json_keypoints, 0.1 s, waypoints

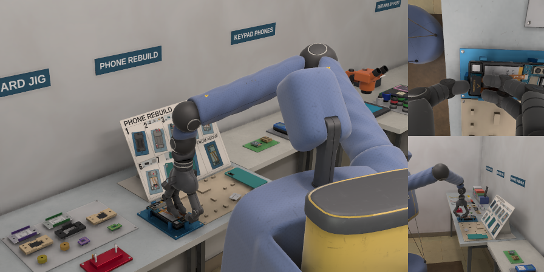R 645 82 37, 0 0 -100, 94 34 0, 21, tips 0 -23 159, 15 21 160, -15 21 160. Base. Camera -699 555 935, 85 -34 -40, -37 -93 1
{"arm": {"points": [645.1, 82.2, 156.6, 625.9, 75.3, 36.6, 664.4, 89.4, 36.6], "thumb": [0.0, -22.7, 158.6], "index": [15.2, 20.8, 160.0], "middle": [-15.2, 20.9, 160.0]}, "base": [0.0, 0.0, 0.000]}

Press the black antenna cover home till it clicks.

{"arm": {"points": [638.3, 78.2, 156.7, 619.1, 71.2, 36.7, 657.7, 85.3, 36.8], "index": [15.2, 20.9, 159.9], "middle": [-15.2, 21.0, 159.9]}, "base": [-0.4, 0.6, 0.000]}
